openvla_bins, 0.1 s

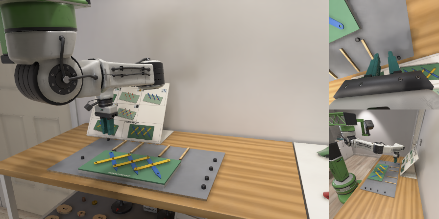R -259 100 1189, 4 97 24, -85 -10 53, 25. Base. Camera 461, -4 -97 -25

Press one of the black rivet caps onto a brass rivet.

125 128 141 128 120 126 68 128 128 128
